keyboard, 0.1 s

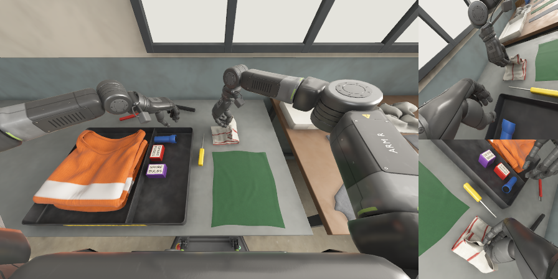R 83 477 451, 42 91 4, -90 42 -9, 0, tips 14 46 122, 22 56 125, 2 54 125, -13 49 121, -27 50 109. L -153 413 402, 10 99 10, -70 14 -70, 20, tips 15 -30 124, 21 -65 125, 4 -65 125, -13 -65 122, -27 -67 109. Base. Head 0 50. Camera 562, 0 80 60, 100 0 0

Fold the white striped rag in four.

R> a6 f5 s1 l1 L> a4 r1 s1
